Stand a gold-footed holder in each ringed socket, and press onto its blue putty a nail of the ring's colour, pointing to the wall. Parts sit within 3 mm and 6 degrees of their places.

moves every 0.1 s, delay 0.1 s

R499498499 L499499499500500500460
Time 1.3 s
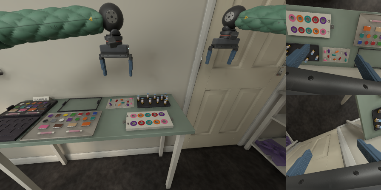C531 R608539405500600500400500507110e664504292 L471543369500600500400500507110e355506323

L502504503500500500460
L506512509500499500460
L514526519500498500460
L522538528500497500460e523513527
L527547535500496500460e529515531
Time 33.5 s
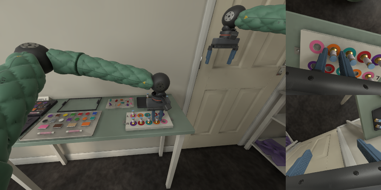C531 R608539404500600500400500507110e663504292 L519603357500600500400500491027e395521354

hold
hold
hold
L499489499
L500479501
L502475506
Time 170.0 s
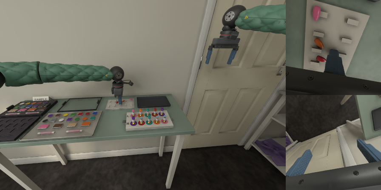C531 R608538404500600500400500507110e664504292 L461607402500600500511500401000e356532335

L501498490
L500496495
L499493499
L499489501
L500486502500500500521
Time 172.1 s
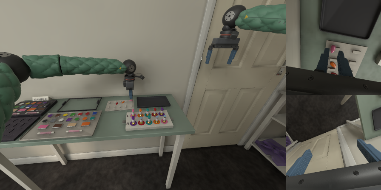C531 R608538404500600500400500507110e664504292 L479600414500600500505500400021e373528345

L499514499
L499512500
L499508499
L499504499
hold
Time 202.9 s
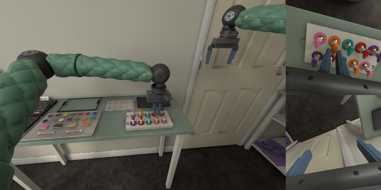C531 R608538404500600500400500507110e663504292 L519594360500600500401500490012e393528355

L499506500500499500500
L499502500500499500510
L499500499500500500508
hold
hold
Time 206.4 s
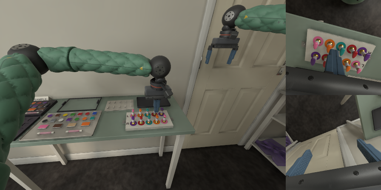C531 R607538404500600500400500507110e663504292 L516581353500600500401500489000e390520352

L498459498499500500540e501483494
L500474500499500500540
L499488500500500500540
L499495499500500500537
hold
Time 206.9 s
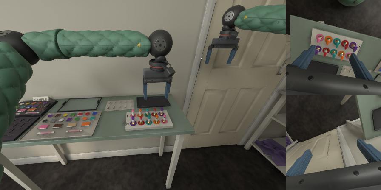C531 R608539404500600500400500507110e663504292 L515563351500600500401500489102e389511348

hold
hold
hold
hold
hold
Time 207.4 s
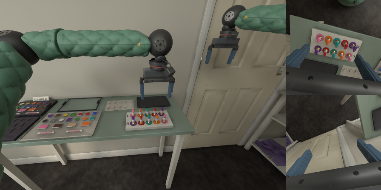C531 R608538404500600500400500507110e663504292 L515563351500600500401500489110e389511348

hold
hold
hold
hold
hold
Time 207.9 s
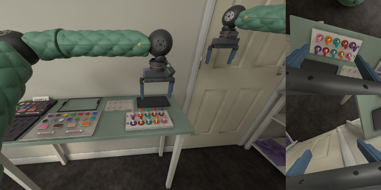C531 R608538404500600500400500507110e663504292 L515563351500600500401500489110e389511348

done
